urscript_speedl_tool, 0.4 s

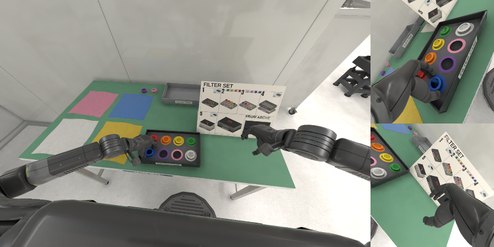R 272 464 249, 0 100 1, -24 -1 97, 58, tips 15 10 125, 24 84 126, 7 83 126, -10 40 66, -21 39 60. L -190 600 283, 0 100 0, -62 0 -79, 44, tips 15 -17 124, 24 -76 126, 6 -76 125, -10 -40 63, -22 -39 57. Base. Head 6 52. Camera 634, 0 79 61, 100 0 0

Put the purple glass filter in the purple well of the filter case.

speedl(in_tool([0.013, 0.010, -0.001, 0.00, 0.00, 0.00]), a=5) # right
rq_move(100) # right
set_thumb([0.000, 0.000, 0.000]) # right
set_index([0.000, 0.000, 0.000]) # right
set_middle([0.000, 0.000, 0.000]) # right
set_ring([0.000, 0.000, 0.000]) # right
set_little([0.000, 0.000, 0.000]) # right
speedl(in_tool([0.001, 0.001, -0.022, 0.00, 0.00, 0.00]), a=5) # left
rq_move(137) # left
set_thumb([0.000, 0.000, 0.000]) # left
set_index([0.000, 0.000, 0.000]) # left
set_middle([0.000, 0.000, 0.000]) # left
set_ring([0.000, 0.001, 0.008]) # left
set_little([-0.001, 0.002, 0.003]) # left
set_base([0.000, 0.000, 0.000])
set_head([0.00, 0.00])
